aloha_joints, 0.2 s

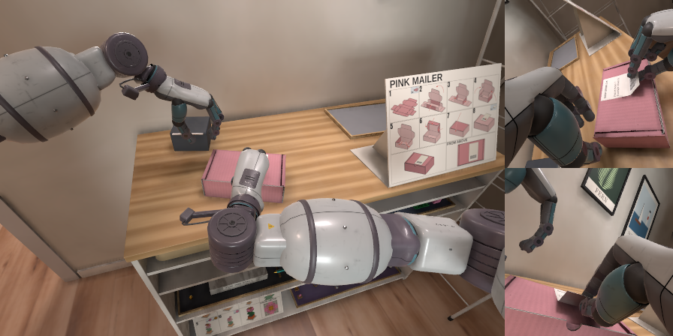R joints 92 26 -91 122 -25 -106 99, 705 39 92, 76 -3 -64, 62 -26 74, 0, tips 22 48 152, 25 64 155, 9 55 79. L joints 102 51 -66 94 100 -64 -30, 786 185 138, 4 -7 -100, -40 91 -8, 35, tips 21 -30 153, 30 -86 154, 6 -86 154. Torso joints 411. Base. Head 4 41. Camera 229 6 511, 75 5 -66, 7 -100 0
[1.789, 0.894, -1.157, 1.635, 1.739, -1.113, -0.526, 0.30, 0.021, -0.030, 0.153, 0.030, -0.086, 0.154, 0.006, -0.086, 0.154, 1.598, 0.447, -1.581, 2.125, -0.429, -1.857, 1.728, 0.00, 0.022, 0.048, 0.152, 0.025, 0.064, 0.155, 0.009, 0.055, 0.079, 0.411, 0.000, 0.000, 0.000, 0.071, 0.715]

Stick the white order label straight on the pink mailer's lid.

[1.783, 0.801, -1.155, 1.583, 1.787, -1.158, -0.652, 0.30, 0.022, -0.030, 0.153, 0.030, -0.086, 0.154, 0.006, -0.086, 0.154, 1.598, 0.448, -1.581, 2.125, -0.428, -1.856, 1.728, 0.00, 0.024, 0.057, 0.149, 0.026, 0.055, 0.152, 0.009, 0.055, 0.079, 0.411, 0.000, 0.000, 0.000, 0.073, 0.715]
